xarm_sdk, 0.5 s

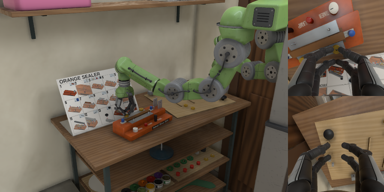R 421 -359 135, 0 0 -100, 43 90 0, 28, tips 18 -22 146, 18 22 146, -18 22 147, -18 -22 147. L 594 289 90, 0 0 -100, 40 92 0, 9, tips 19 12 145, 18 -13 145, -18 -7 144, -18 6 144. Base. Camera -375 1157 716, 64 -67 -38, -72 -69 -1
right.set_servo_cartesian([421.0, -359.4, 134.8, 179.9, -0.2, 154.7])
right.set_gripper_position(189)
right.move_thumb(18.4, -21.7, 146.3)
right.move_index(18.4, 22.3, 146.4)
right.move_middle(-18.4, 22.0, 146.8)
right.move_ring(-18.4, -22.0, 146.6)
left.set_servo_cartesian([594.4, 289.0, 89.8, -179.9, -0.2, 156.6])
left.set_gripper_position(61)
left.move_thumb(18.7, 11.8, 145.1)
left.move_index(18.4, -13.2, 145.3)
left.move_middle(-18.4, -6.7, 143.6)
left.move_ring(-18.4, 6.5, 143.9)
base.move(0.0, 0.0, 0.0)

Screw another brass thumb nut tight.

right.set_servo_cartesian([421.5, -359.1, 134.8, 180.0, -0.2, 154.7])
right.move_thumb(18.4, -22.0, 146.2)
right.move_index(18.4, 22.4, 146.1)
right.move_middle(-18.4, 22.7, 147.0)
right.move_ring(-18.4, -22.0, 146.7)
left.set_servo_cartesian([580.1, 281.0, 85.1, -180.0, 0.0, 87.3])
left.set_gripper_position(0)
left.move_thumb(18.5, 9.7, 144.1)
left.move_index(18.4, -7.3, 143.4)
left.move_middle(-18.4, -6.8, 144.7)
left.move_ring(-18.4, 7.7, 143.8)
